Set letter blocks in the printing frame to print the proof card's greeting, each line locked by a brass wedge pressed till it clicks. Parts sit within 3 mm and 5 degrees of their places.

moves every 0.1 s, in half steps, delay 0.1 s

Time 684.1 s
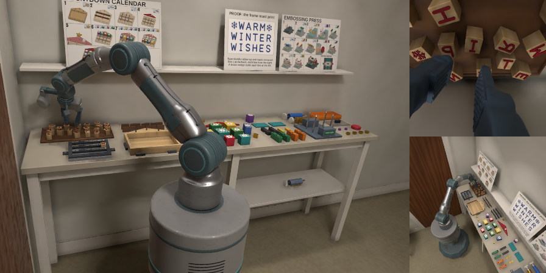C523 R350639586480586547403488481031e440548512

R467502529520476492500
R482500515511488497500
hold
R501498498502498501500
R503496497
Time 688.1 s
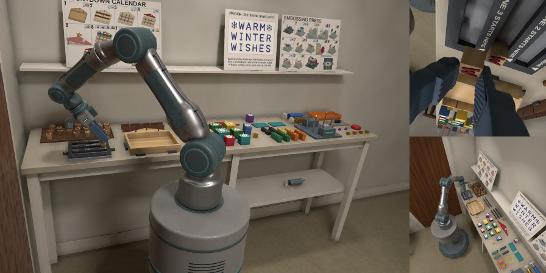C523 R409637541553581525458500591023e449533497

R510498493
hold
hold
R503498499
R503504499502500501500
R503516497504500502500
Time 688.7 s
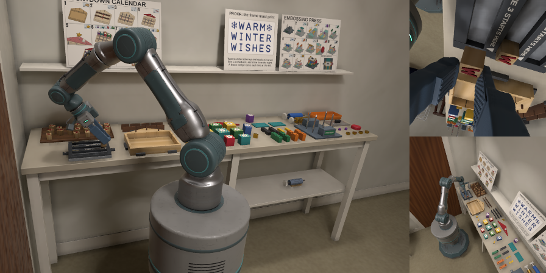C523 R411637540556580523462500592023e449534497

R504522495
R503522497501498503500
R503516499501500503500
R501514498
R503510499
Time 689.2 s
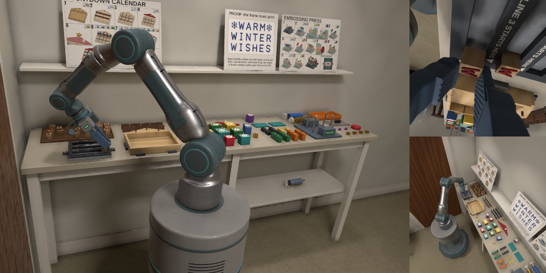C523 R411642540554580524461498592023e448535497

R503508499
R504504500
R504500500
R504498500
hold
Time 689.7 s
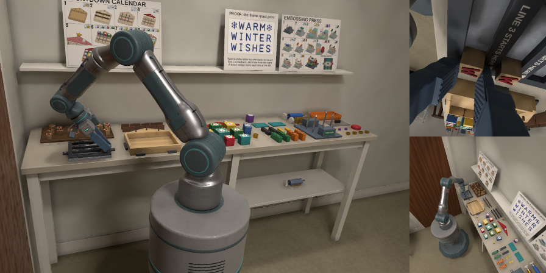C523 R411645540554580524462498592023e447536497

hold
hold
R503498499500500500510
R502498501500500500504
R502494501
R502490501
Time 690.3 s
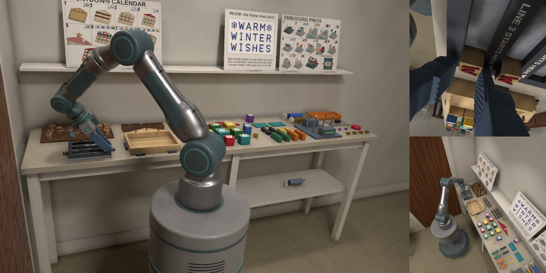C523 R411645540554580524462498592027e447536498

R503476499
R503460499
R484458507488482504505
R454474523465448512500
R433490535450422517500
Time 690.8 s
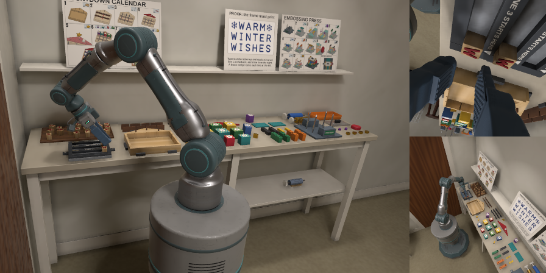C523 R409638542551583524453503588030e450533497

R428496539451410520500
R427498538456408522500
R429496535463406524500
R432496533470406526500
R435496534477406528500
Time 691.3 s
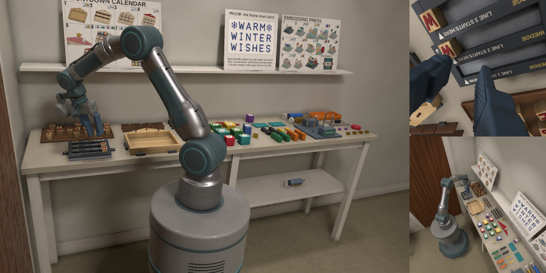C523 R390637551519597516404515522032e453532502

R438496534483406528500
R441496532491408530500
R445498531498412530500
R447500531502414529500
R450502532507418529500
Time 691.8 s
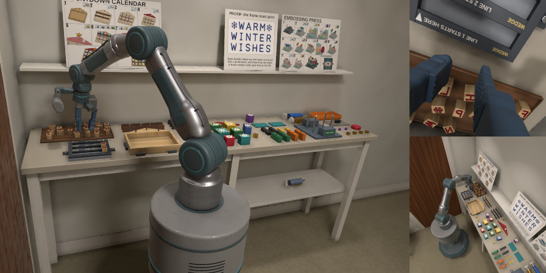C523 R374637560485599507418492443032e456532508

R453502532511422531500
R456502529516426531500
R457504529518428531500
R459506529522432531500
R460506530525436531500
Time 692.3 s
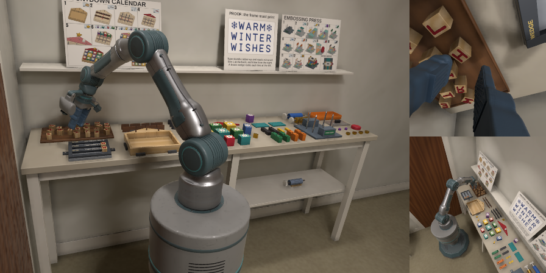C523 R362638568458591499476488404032e456536515

R463506527526444529500
R468506524523454526500
R478506518518466520500
R486502513513478514500
R495498505507488507500
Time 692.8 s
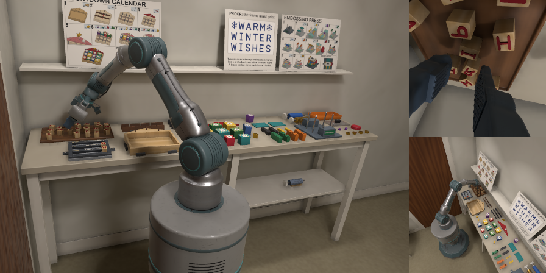C523 R353640574441581494519507402032e454542522

hold
R502498499501500502500
hold
hold
hold
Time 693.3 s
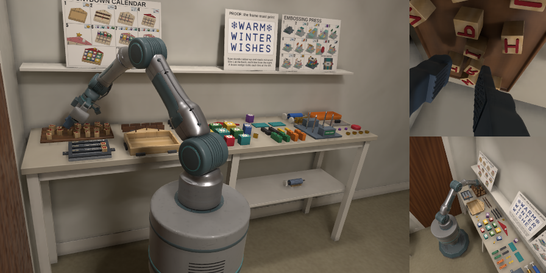C523 R353641575439579494522510403032e454543523

R502504499
R501514498
R501522498
R502524499
R502518499
R502512499
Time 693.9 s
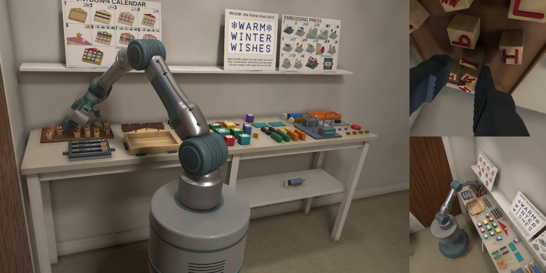C523 R353645575439579494522510403032e453544524

hold
R503500497500502500487
hold
R502498499500500500500
hold
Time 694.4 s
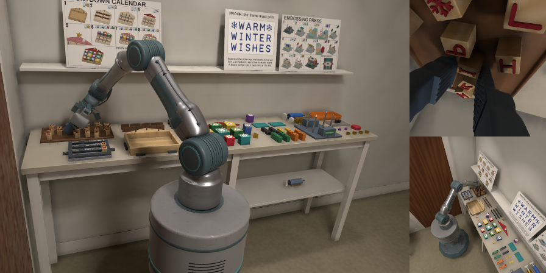C523 R353647575439579495521509403023e452545525

R502496499
R502488499500500500495
R502478499
R502460499
R508450492
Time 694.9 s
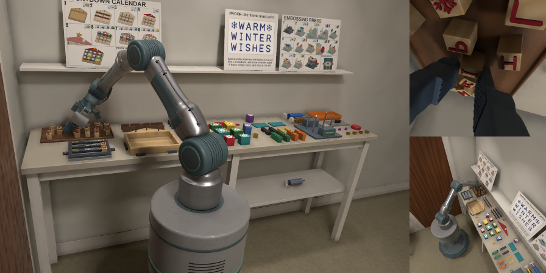C523 R353645575440579494521509403023e453544524

R539456463498496499500
R574472429497492497500
R594482410497490497500
R599486406495488496500
R598492407492488498500
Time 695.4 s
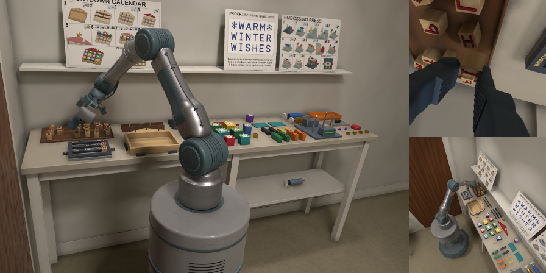C523 R365637563440580491525508404023e462532516

R597496408492488498500
R599498407494488498500
R596500408494488498500
R584502420494490498500
R570504434495492496500
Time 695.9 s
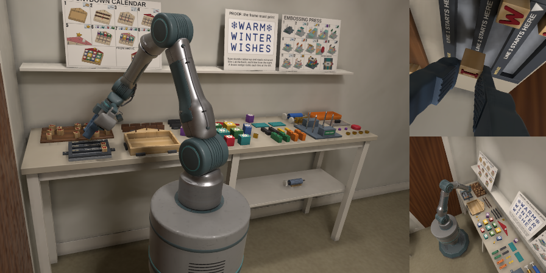C523 R390636540442580482534504406023e478520504

R548504454497494497500
R531502471
R514502486498498499500
hold
hold
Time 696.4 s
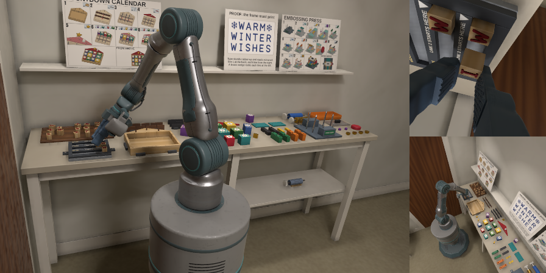C523 R401637529444580478538501408023e484517499

hold
R503508499501498503500
R502518501503498503500
R502522501
R501518498
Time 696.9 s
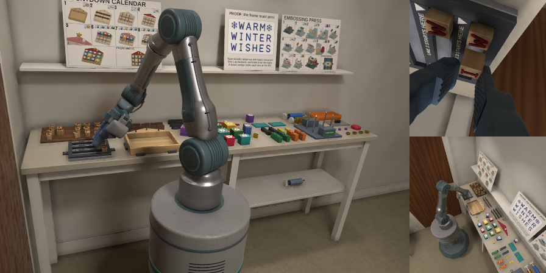C523 R401640529444580478539502408023e482517500

R502516496
R503512499
R503506499
R503502499
R503500499
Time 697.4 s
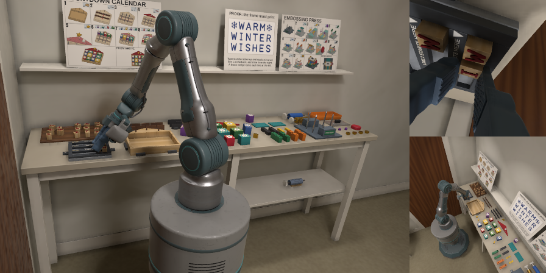C523 R401644529444580478539502408023e480519502

hold
R503498499
R503498499
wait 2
R503498499500500500510
R503498497500500500504
R502494496
R502488496
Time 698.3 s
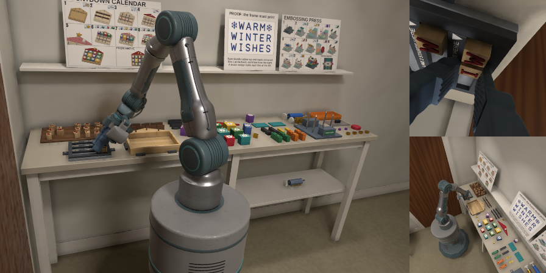C523 R401645529444580478539502408023e480519503

R503476499
R503458499
R501458524516488498506
R497476568544468495500
R494494608564452491500
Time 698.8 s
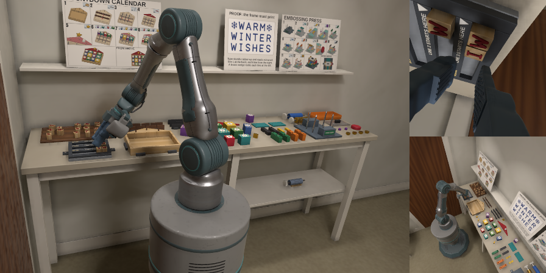C523 R401638531445581479542505409030e483517499

R495500621569446486500
R494500621567444482496
R494500619565444478500
R493502621564442473500
R491504620564442471500
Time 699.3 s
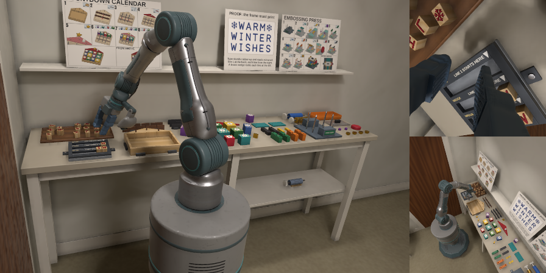C523 R399638561459591506579538453030e478520504

R492506620560442467500
R492504619556444462500
R492504611550450461500
R492504594542456464500
R495502570532468472500
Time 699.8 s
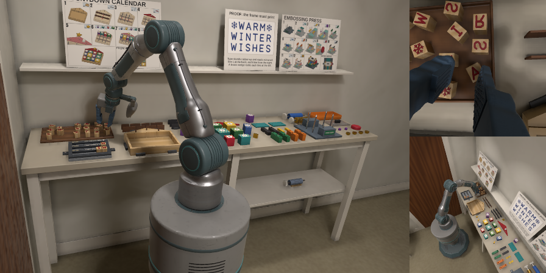C523 R396639591477591535597519515029e468528514

R498500544522480482500
R501500521513490491500
R502498507508496496500
hold
hold
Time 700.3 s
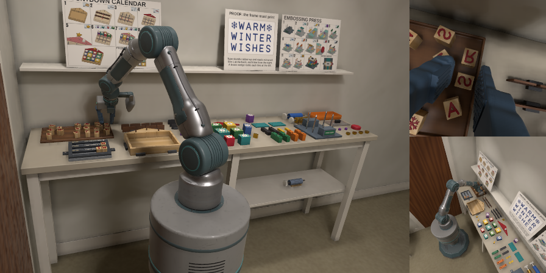C523 R395640602483587547594500534029e464532517

R503508497
R503518497
R503524497
R503524499499500502500
R503518499
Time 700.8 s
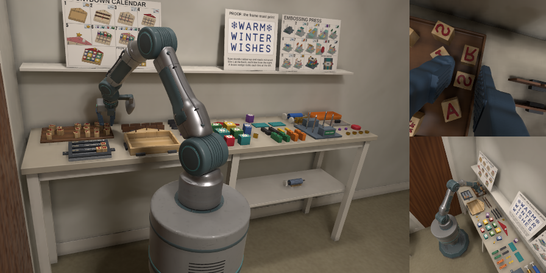C523 R395644602483586548594500534029e463533518

R503512499
R501506498
R503502499500500500490
R503498499
hold
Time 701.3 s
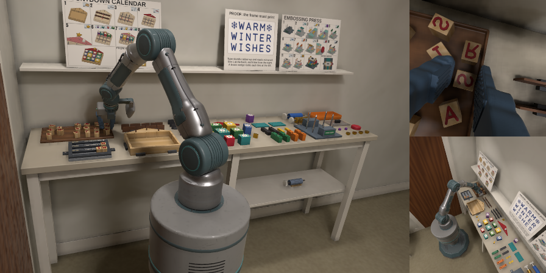C523 R395647602483586547594500534029e462534519

hold
hold
R503488499
R503476499500500500495
R503460499
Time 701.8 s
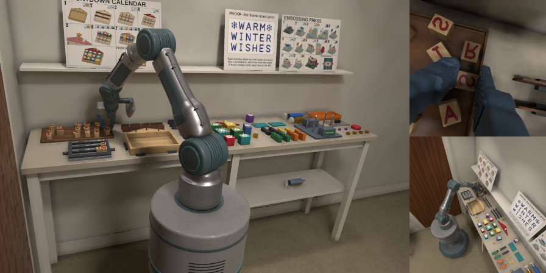C523 R395646602483586547594500534023e462534519

R501452490500504500500
R505458449491528501500
R509474406483554501500
R509484380482568499500
R509490376484570500500
